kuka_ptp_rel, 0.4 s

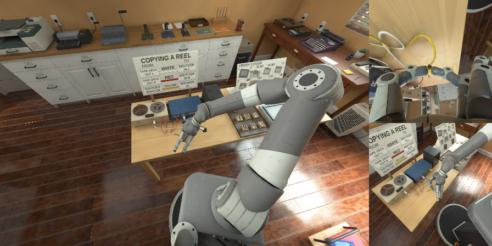R joints 30 50 56 127 -36 26 -146, 422 261 53, -11 46 -88, -99 -5 11, 6, tips 0 -18 157, 30 110 168, 0 12 160, -30 125 157. Torso joints 774. Camera 11 169 811, 56 10 -82, 17 -98 0

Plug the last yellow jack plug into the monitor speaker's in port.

PTP_REL {A1 8.21, A2 -4.70, A3 -3.47, A4 1.81, A5 7.84, A6 -6.35, A7 10.15}
GRIP(0.4)
SET_torso({t1 -0.9})
